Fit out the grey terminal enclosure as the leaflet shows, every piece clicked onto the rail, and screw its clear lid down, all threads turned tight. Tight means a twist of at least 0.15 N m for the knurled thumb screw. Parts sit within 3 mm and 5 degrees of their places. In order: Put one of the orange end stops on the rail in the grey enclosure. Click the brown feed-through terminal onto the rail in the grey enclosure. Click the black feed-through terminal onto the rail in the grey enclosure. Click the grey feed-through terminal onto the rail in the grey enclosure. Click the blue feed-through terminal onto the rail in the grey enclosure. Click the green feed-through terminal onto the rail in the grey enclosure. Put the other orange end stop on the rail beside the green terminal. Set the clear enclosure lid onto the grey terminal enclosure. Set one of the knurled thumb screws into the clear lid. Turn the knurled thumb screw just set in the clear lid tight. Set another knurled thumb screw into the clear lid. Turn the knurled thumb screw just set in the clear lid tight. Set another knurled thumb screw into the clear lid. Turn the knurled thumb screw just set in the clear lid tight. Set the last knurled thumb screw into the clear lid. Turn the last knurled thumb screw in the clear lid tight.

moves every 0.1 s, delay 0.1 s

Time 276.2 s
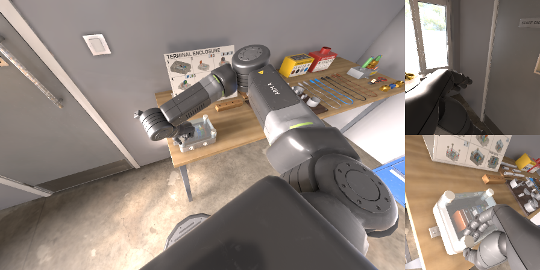C551 R479616337500600500550500587016t512529624i525560626m506559626r490543556l478542551e534544345 L367526234468566568594533512096t515512623i521394624m504394625r487393622l472396602e412537133 E468550

Rt508524492
R499499500500506500500e494495499
R499500500500517500500e485489496
R499499500500523500500e482483495
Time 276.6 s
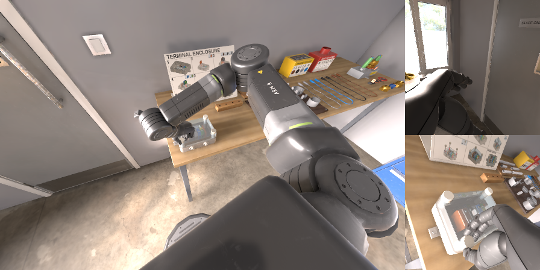C551 R479617337500600500555500583016t513529624i526560626m507559626r490543556l478542551e533544344 L367526234468566568594533512096t515512623i521394624m504394625r487393622l472396602e412537133 E468550

R499499500500524500500t510524492e483487495
R500499500500521500500e486487495
R500499500499517500500
R500499500499512500500t513524492i495484494m499488495
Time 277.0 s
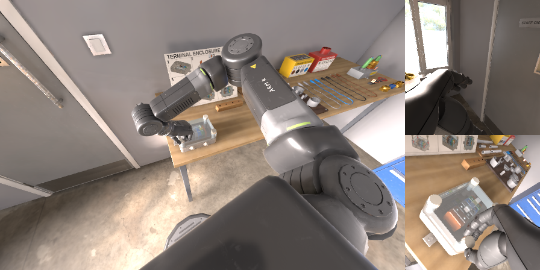C551 R479616337500600500578500562015t510530624i526559626m507560626r490543556l478542551e527538342 L367526234468566568594533512096t515512623i521394624m504394625r487393622l472396602e412537133 E468550

Rt515524492
R500499500500502500500
Rt517524491
hold
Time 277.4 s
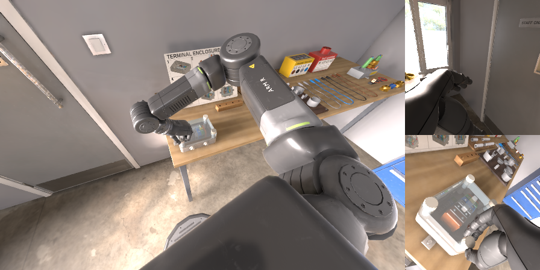C551 R479616337500600500583500556015t509530624i525559626m507560626r490543556l478542551e526538342 L367526234468566568594533512096t515512623i521394624m504394625r487393622l472396602e412537133 E468550

Rt514518494i497488495m499490496
R500499500500499500500t505506499i499496499m500497499e498497499
R501499500500496500500t500499500i500501500m500501500e499496499
R501499500499489500500t499499500m500501500e503496500
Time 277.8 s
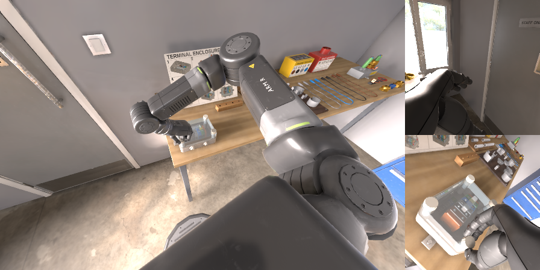C551 R479616337500600500582500558016t510529624i525559626m507561626r490543556l478542551e526538342 L367526234468566568594533512096t515512623i521394624m504394625r487393622l472396602e412537133 E468550

R501500500499481500500t499498500i499501500m500501500
R501500501500467500500t500498500i499501500m500502500
R501500501500454501500t501495500i499506499m500507499r500499501l500499501e521486501
R500500501500447501500t503496500i499509498m500509498r500498504
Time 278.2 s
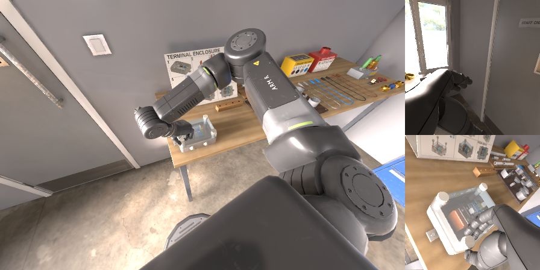C551 R479617338500600500556500583021t509527624i525563626m507563626r490543556l478542551e529536342 L367526234468566568594533512096t515512623i521394624m504394625r487393622l472396602e412537133 E468550

R500500501500446500500t504498500m500506499l501498505
R500499501500447500500t504500500i499503500m500501500r500499507l501499503e543490501
R501499501499446500500l501499506e556503501
R501500501499446500500t502501500r500500504e566518500
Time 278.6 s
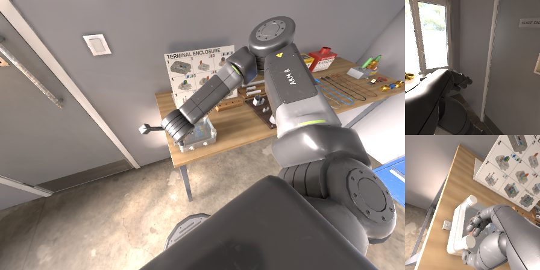C551 R479616338500600500483500599031t513524624i524570625m507570625r490541562l478540555e543531343 L367526234468566568594533512096t515512623i521394624m504394625r487393622l472396602e412537134 E468550

R501501502500450501500i500499500r500500502l500499504
R500499502501468501500r500500502l500500502
R500499502
hold
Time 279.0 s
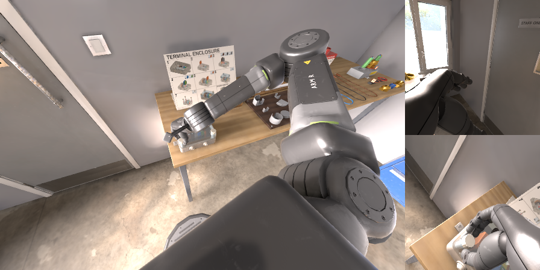C551 R478616337500600501432500573030t515525624i523569625m507569625r490541566l478539559e563536342 L367526234468566568594533512096t515512623i521394624m504394625r487393622l472396602e411537133 E468550

hold
hold
hold
hold
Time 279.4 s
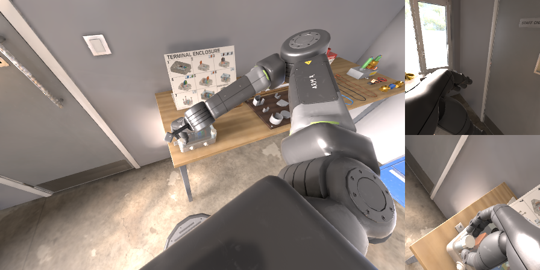C551 R479617338500600500432500573030t515525624i524569625m507569625r490541566l478539560e565536342 L367526234468566568594533512096t515512623i521394624m504394625r487393622l472396602e412537133 E468550

R501500502
hold
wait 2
Rt500504500i500495500m500495500
R500500501500501500500
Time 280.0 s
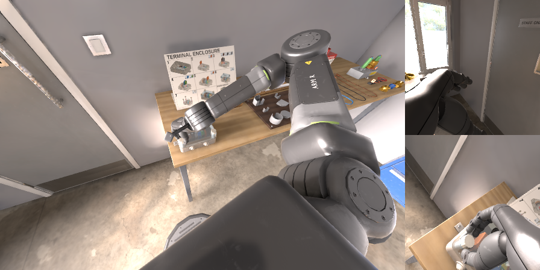C551 R479617338500600500432500573030t515525624i524569625m507569625r490541566l478539560e565536342 L367526234468566568594533512096t515512623i521394624m504394625r487393622l472396602e412537133 E468550

R500500501500502500500i500495500m500495500
R500500501499503500500t500498500i500495500m500495500
R500500501500503500500i500495500m500495500
R500500501500504500500i500499500m500495500
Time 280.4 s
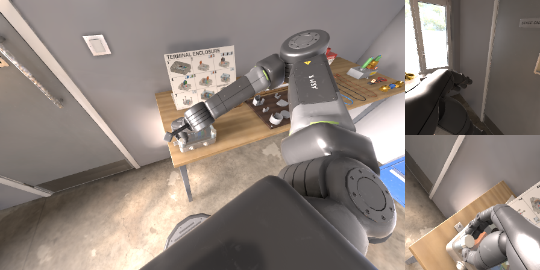C551 R479617338500600500434500575022t515527624i524564626m507563625r490541566l478539560e564536342 L367526234468566568594533512096t515512623i521394624m504394625r487393622l472396602e412537133 E468550

R501500500500511500500i500501500m500494500
R501500500500519500500t501505500i499497499m499498499
R501500500500525500500t501510498i499493498m499496497r500500497l501500498
R501500500500526500500t501514497i499491498m499493496l501500497e473501504
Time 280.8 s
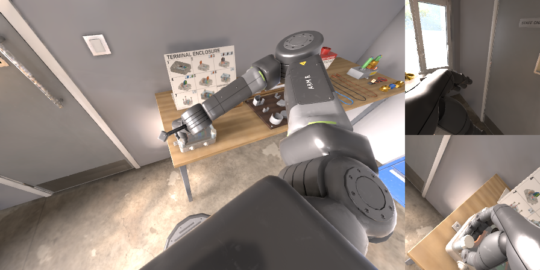C551 R479617338500600500446500584021t515526624i524563626m507561627r490541566l478539560e560537343 L367526234468566568594533512096t515512623i521394624m504394625r487393622l472396602e412537133 E468550

R500500500500518500500r500500497
Rt503511497r500500497l501500497
R501500501t505511497r500500497
Rl500500498
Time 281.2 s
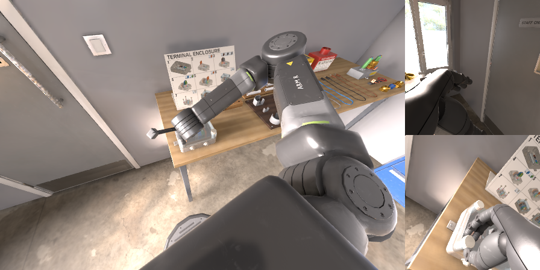C551 R479617338500600500469500595017t512529624i524561626m506560625r490541563l479539556e553537344 L367526234468566568594533512096t515512623i521394624m504394625r487393622l472396602e412537133 E468550

Ri498493497r500500497l500500498
R501500501500505500500t506518495i498489496m500491496l500500498
R501500501499515500500t506521493i497488495m500489495r500501497l500501498
R501500501499520500500t507523493i497486496m499488495l500501498
